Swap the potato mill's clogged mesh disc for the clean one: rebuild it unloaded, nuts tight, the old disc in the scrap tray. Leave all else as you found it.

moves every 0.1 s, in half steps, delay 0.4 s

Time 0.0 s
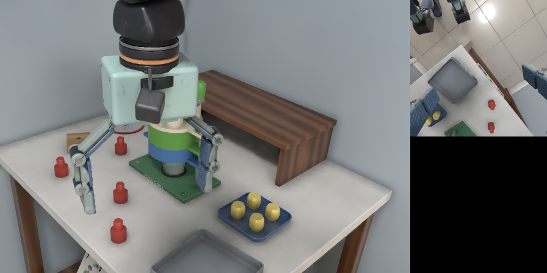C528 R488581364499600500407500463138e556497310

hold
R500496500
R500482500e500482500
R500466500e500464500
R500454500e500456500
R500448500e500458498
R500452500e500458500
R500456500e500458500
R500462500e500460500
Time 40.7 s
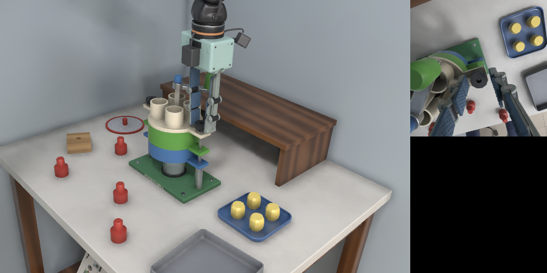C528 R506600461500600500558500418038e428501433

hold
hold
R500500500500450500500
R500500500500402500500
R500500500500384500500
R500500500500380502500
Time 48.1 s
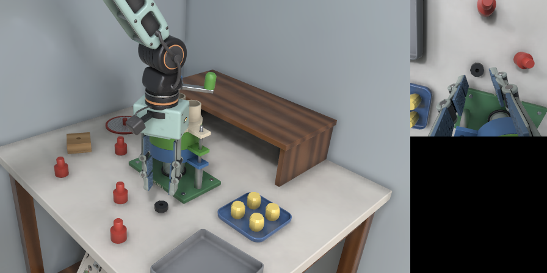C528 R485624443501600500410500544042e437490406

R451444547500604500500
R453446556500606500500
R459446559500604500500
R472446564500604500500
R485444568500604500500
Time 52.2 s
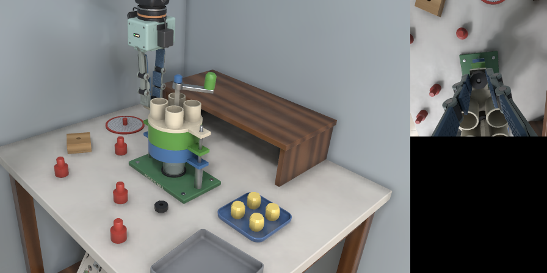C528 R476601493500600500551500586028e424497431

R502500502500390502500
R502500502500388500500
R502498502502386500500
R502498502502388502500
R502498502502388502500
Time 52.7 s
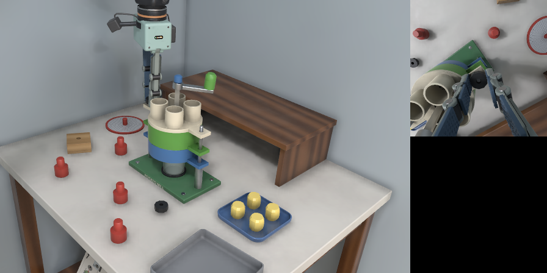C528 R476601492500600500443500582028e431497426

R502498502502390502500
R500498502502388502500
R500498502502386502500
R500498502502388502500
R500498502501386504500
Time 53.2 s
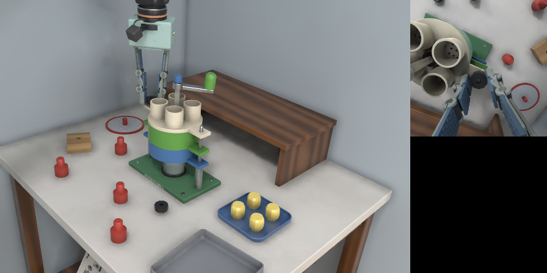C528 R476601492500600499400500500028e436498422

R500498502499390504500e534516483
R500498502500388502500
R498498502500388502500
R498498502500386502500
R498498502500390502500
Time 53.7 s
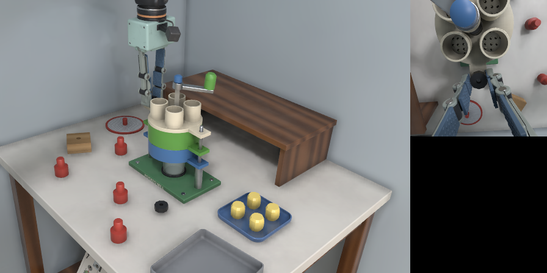C528 R476601492501600500450500413028e442499418

R498498500500390502500
R498498500500396502500
R498498500498434502500
hold
R498498500500496502500
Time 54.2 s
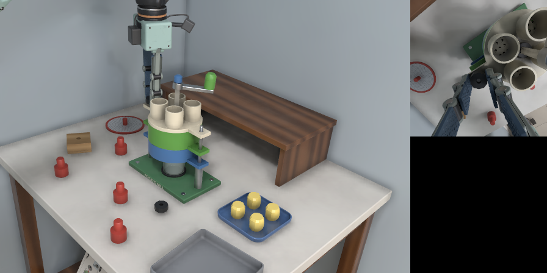C528 R476601492501600500551500414028e450503413

hold
hold
R498498500500500500512
hold
hold
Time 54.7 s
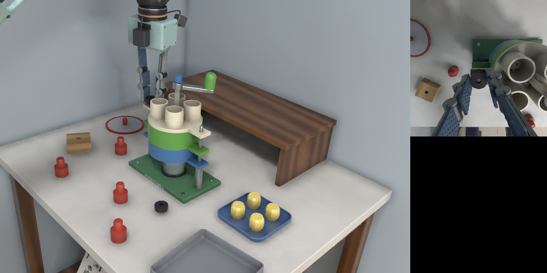C528 R476601493500600500586500449028e453506412

hold
R502502498500508500500
R502502498500548500500
R500500500500592500500
R500498502500610500500
R500498500498616500500
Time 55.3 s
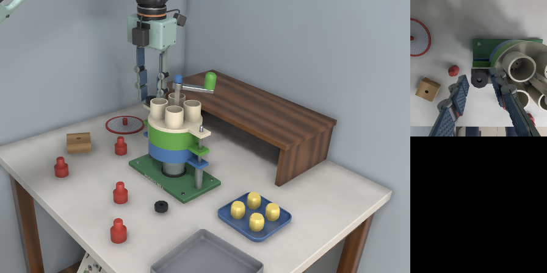C528 R476601493500600500586500449040e453505412

R500500498498614500500
R500500500500616498500
R500500500500614498500
R500500500498616500500
R500500500498614500500
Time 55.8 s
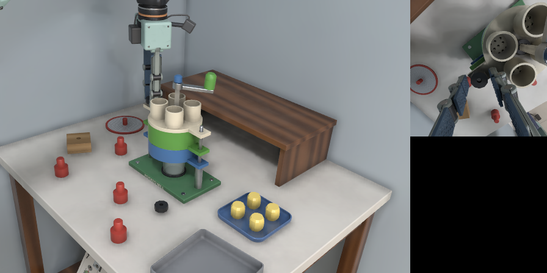C528 R476601492500600500526500403040e448502415

R500500500500616498500
R500500500500614498500
R500500500500614500500e483496513
R500500502500614500500
R500500500498616500500
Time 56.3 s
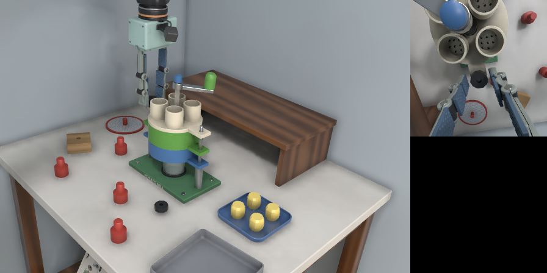C528 R476601493500600500419500441040e439498420

R500500500498614500500
R500500500498616498500
R500500500500616498500
R500500500500614498500
R502500498500614500500
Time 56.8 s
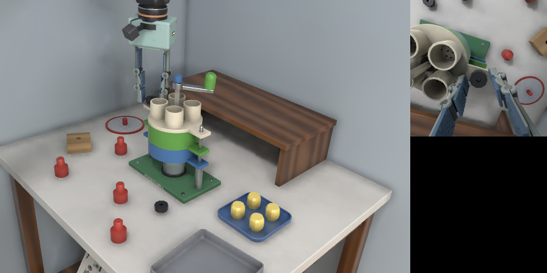C528 R476601493500600500406500533040e435497423

R500500500500614500500
R500500500498614498500
R500500500498614498500
R500500500500614500500
R500500500500614500500
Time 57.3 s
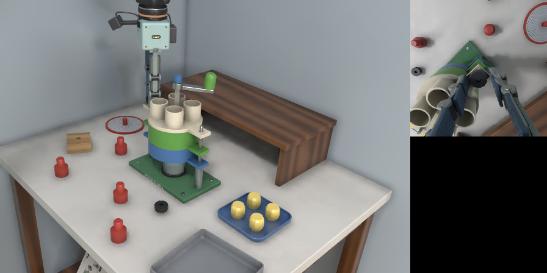C528 R476601493500600500486500599040e428497428

R500500500500614498500
R500500500498616498500
R500500500498614500500
R500502500500614500500
R500500500500616498500
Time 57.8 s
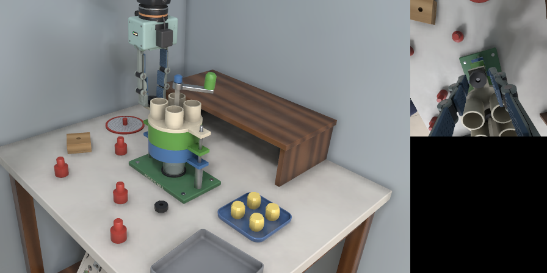C528 R476601493500600500580500560040e422497433

R500500500498608498475
R500500500498566500500
R500500500500524500500
hold
R500500500
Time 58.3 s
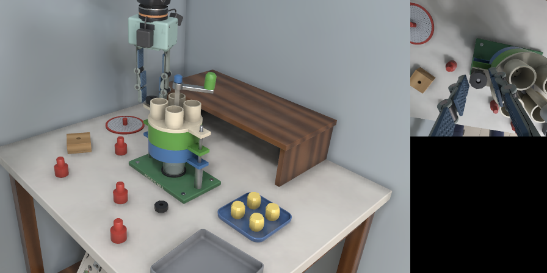C528 R476601493500600500590500456040e416499438

hold
hold
hold
R500500500500452500500
R500500500500404500500
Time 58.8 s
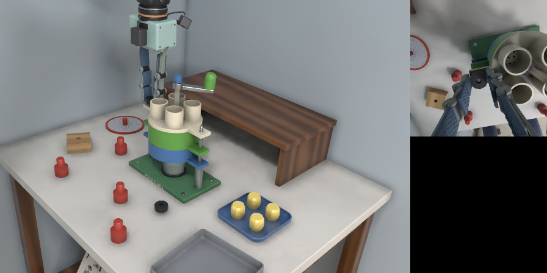C528 R476601493500600500573500432029e414500439

R500500500500384502500
R500500498500384502500
R500500498502384502500
R502500498502386502500
R502500498500384502500
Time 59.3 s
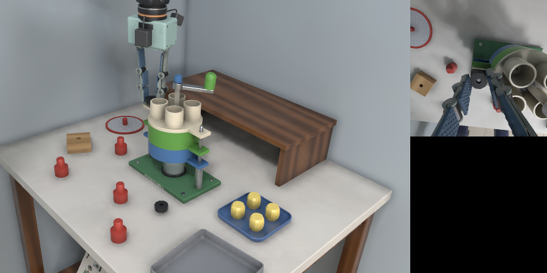C528 R476601493500600500596500471029e416499438

R502500498500386502500
R502500498500386502500
R504500501499386504500
R504500501499384504500
R504500501500386502500
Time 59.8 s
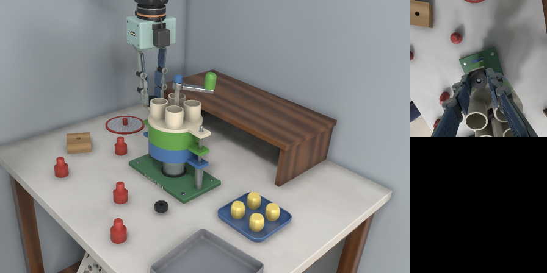C528 R476601493501600500570499572029e422497433

R504500501500386500500
R504500501500384500500
R503500503500384500500
R503500503500384500500
R503500503500382500500
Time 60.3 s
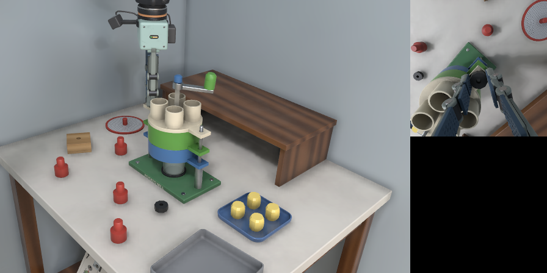C528 R476601492500600500471500596029e428497428

R502500502502384502500
R502500502502384502500
R502500502502386502500
R502500502502386502500
R502500502502386502500
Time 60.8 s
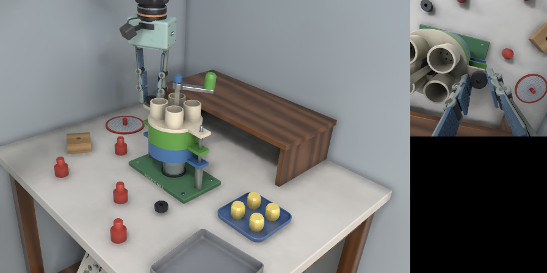C528 R476601492500600499400500507029e435497423

R500500502500384502500
R500500502500384502500
R500500502499384504500
R500500502499384504500
R500500502500384502500
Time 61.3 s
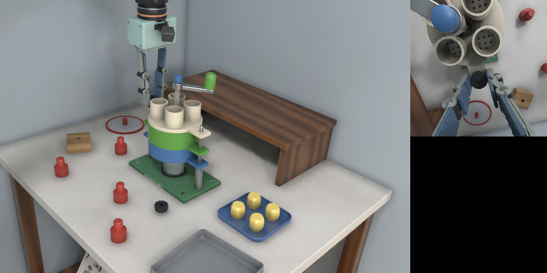C528 R476601492501600500437501422029e440498419

R500500502500386502500
R500500500500386502500
R500500500500392500500
R500500500500432500500
R500500500500476500500
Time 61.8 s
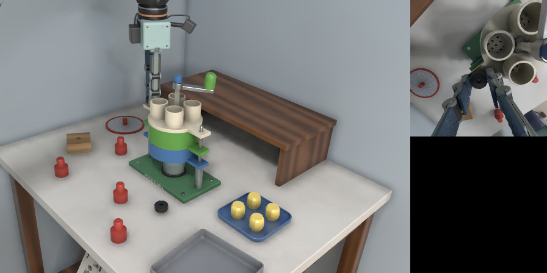C528 R476601492500600500540500408029e447502415

R500500500500496500500
hold
R500500500500500500511
hold
hold
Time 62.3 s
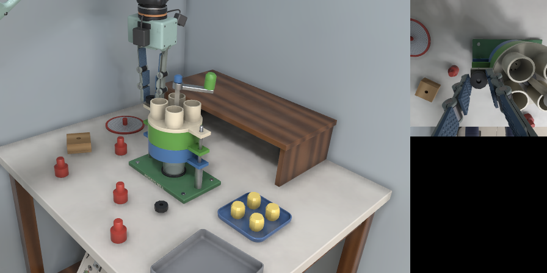C528 R476601493500600500586500449029e452505413

hold
R500502498500510500500e505504497
R500502498500550500500
R500500500500590500500
R498498502500610500500
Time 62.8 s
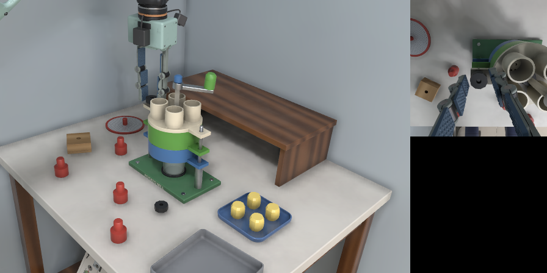C528 R476601493500600500586500449040e452505413

R500500502500616500500
R500500500498614500500
R500500500498614498500
R500500500500614498500
R500500500500616498500
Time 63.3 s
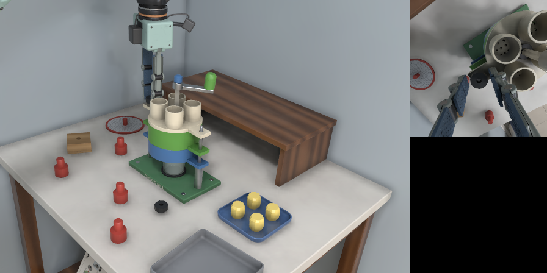C528 R476601493500600500534500406040e449503414

R500500500498616500500
R500498500500614500500
R500500500500616500500
R500500500500614500500
R500500502498616500500
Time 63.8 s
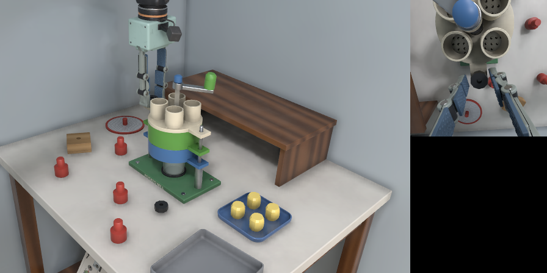C528 R476601493500600500426500433040e440499420

R500500500498616498500
R500500500498616498500
R498500500500616500500
R500500500500614500500
R500500500500616498500
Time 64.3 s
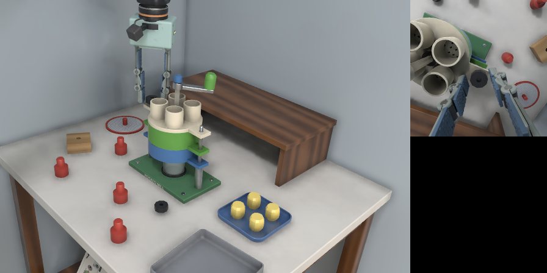C528 R476601493500600500403500523040e435498423

R500500500498616498500
R500498500498614500500
R500500500500614500500
R500500500500616498500
R500500500500614498500
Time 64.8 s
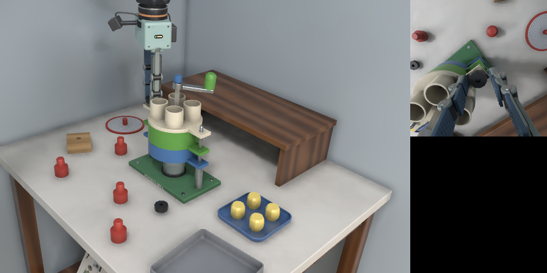C528 R476601493500600500475500597040e428497428

R500500500500616498500
R500500500498616500500
R500500500498616500500
R500502500500614498500
R500500498500616498500e483504513
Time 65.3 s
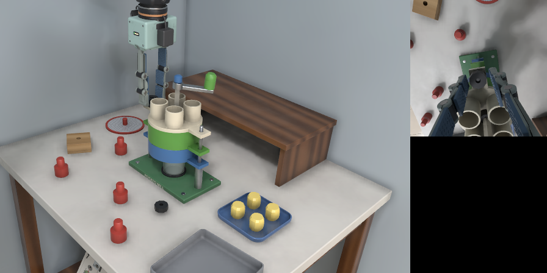C528 R476601493500600500580500560040e421497433

R500500500500616500500
R500500500498606500475
R500500500498566500500e480508518
R500500500
R500500500500504500500
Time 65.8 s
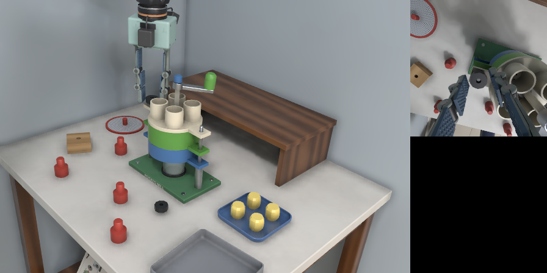C528 R476601493500600500594500467040e417499437

hold
hold
hold
hold
R500500500500450500500
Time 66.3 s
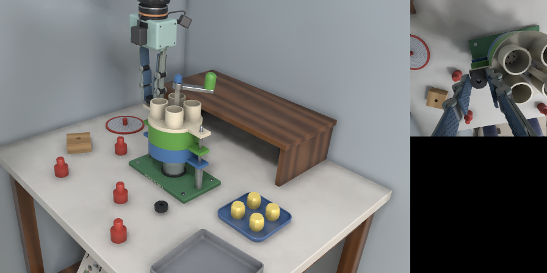C528 R476601493500600500573500432029e413500440

R500500500500402500500
R500500500502386500500
R500500500502386502500
R500500500500386502500
R502500498500386502500
R502500498500386502500
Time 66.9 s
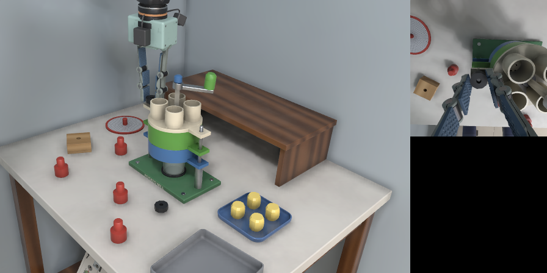C528 R476601493500600499592500462029e415499438

R502500498500384502500
R502502500500384502500
R504502501500386502500
R504502501500386502500
R504502501500384502500
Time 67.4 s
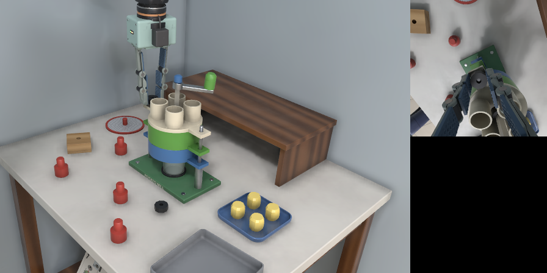C528 R476601493501600500578500563029e421497433

R504502501500384502500
R503502503500384502500
R503502503500386500500
R503502503502384500500
R503502503502384500500
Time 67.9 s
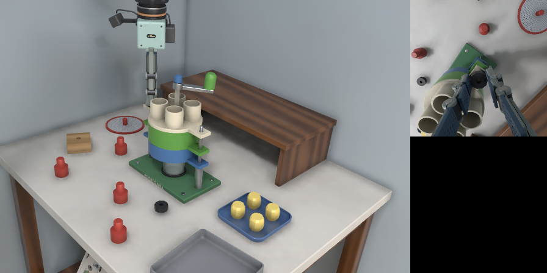C528 R476601492500600500481500598029e427496428

R502502502502384500500
R502502502502384502500
R501502504500382502500
R501502504500384502500
R501502504502386502500
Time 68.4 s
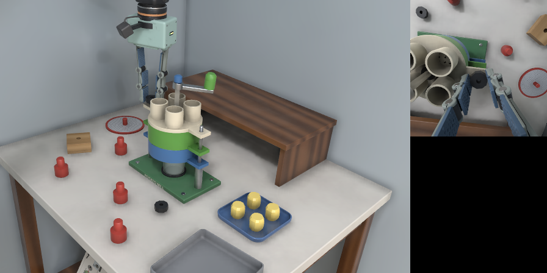C528 R476601492500600499404500529029e433497424

R502502502501388504500
R500502502499386504500
R500502502500386502500
R500502502500384502500
R500502502500386502500
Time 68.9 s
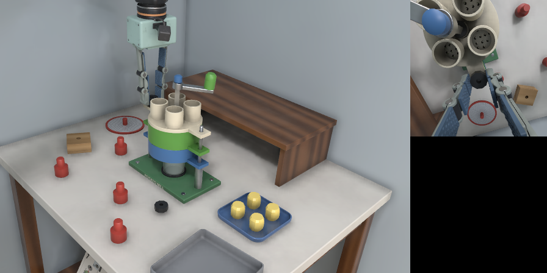C528 R476601492501600500430500429029e439498420

R500502502500384502500
R500502502500384502500
R500502500500392502500
R500502500500434502500
hold
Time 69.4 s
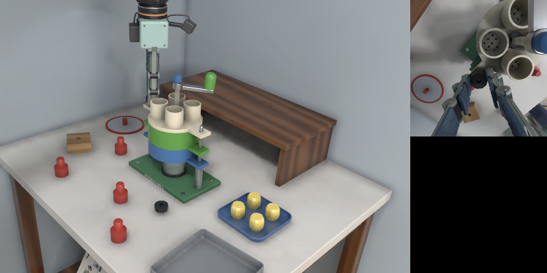C528 R476600493500600500539500408029e447502415

R500502500500496500500
hold
hold
R500502500500500500511
hold
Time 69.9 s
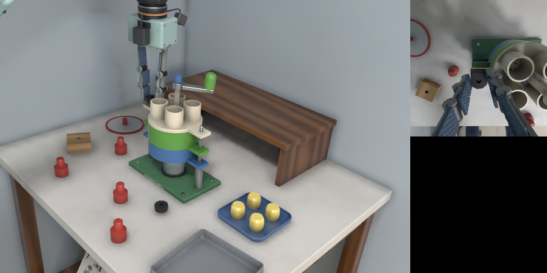C528 R476600493500600499586499449029e451504414

hold
hold
R500500500500508500500
R500500500500548500500
R500500500500592500500
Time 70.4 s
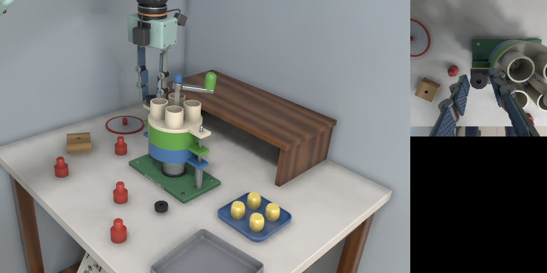C528 R476601493500600499586499449040e451504414

R500498500500612500500
R500498500500614498500
R500500500500614498500
R500500500500614498500
R500500500500614500500
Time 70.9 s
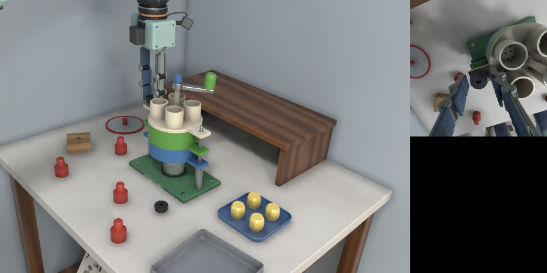C528 R476601493500600499554500416040e448503415

R500498500500614500500
R500500500498616500500
R500500500498614500500
R500500502500614498500
R500500500500614498500e481496510
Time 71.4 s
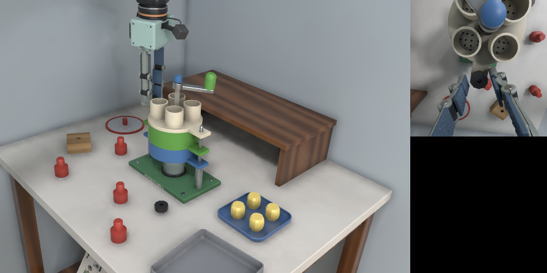C528 R476601493500600500451500413040e441499419

R498500500500614500500
R500500500500614500500
R500500500498616500500
R500500500498616500500
R500500500500616498500
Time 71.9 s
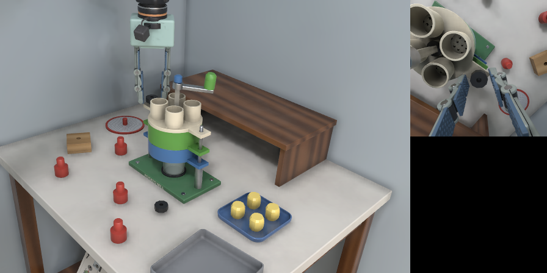C528 R476601493500600500400500501040e435497423

R500498500500614498500
R500500500500616500500
R502502500498616500500
R500500500498614498500
R500498500500616498500
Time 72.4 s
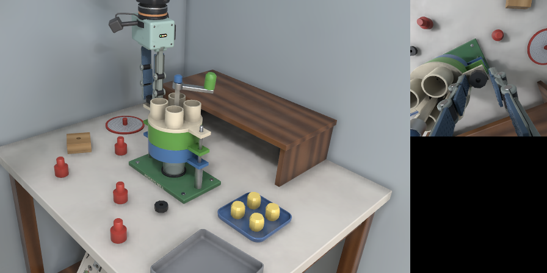C528 R476601493500600500454500589040e429497427

R500500500500616498500
R500500500500614500500
R500500500500616500500
R500500498498616500500
R500502500498614500500
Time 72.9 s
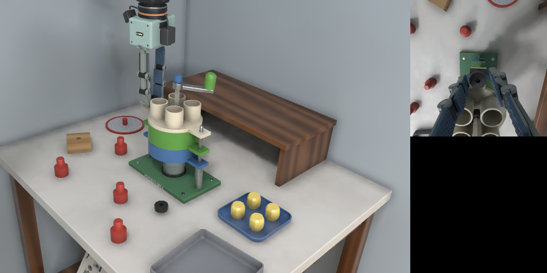C528 R476600493500600500557500582040e423497432

R500500502500616498500
R500498500500614498500
R500500500498606498475
R500502500498566500500
R500500500500524500500
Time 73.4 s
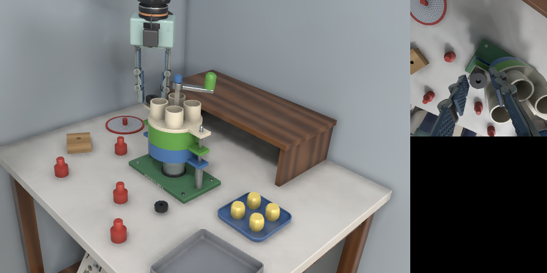C528 R476601493500600500599500488040e417499437

hold
R500500500500500500500
hold
hold
hold
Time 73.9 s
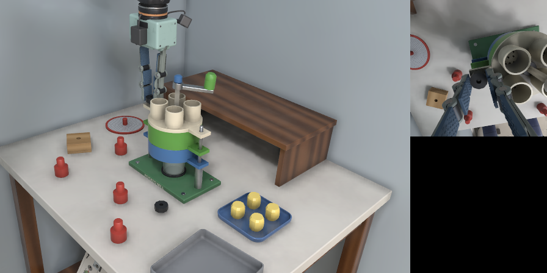C528 R476601493500600500573500432028e413500440

R500500500500450500500
R500498500500402500500
R500498500500382502500
R500498500500382502500
R500498498502380502500
R502498498502382502500
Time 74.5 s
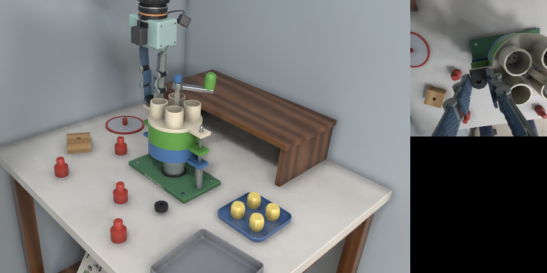C528 R476601493500600500582500443028e414500440

R502498498500384502500
R502498498500382502500
R502498500500382502500
R504498501499382504500
R504498501499384504500
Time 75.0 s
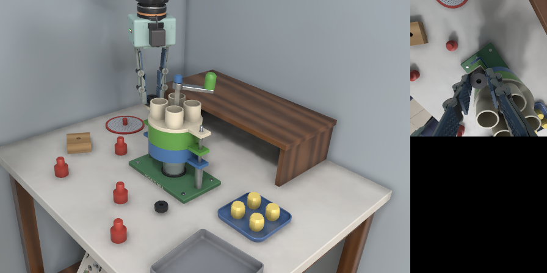C528 R476601493501600500588500548028e419497434

R504498501500382502500
R504498501500382500500
R503498503500382500500
R503498503500380502500
R503498503500380502500
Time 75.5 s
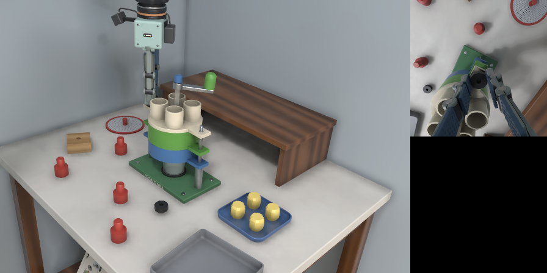C528 R476600492500600500485500599028e427496428

R503496503502380500500
R502496502502384500500
R501496504502384502500
R501496504502382502500
R501496504502382502500
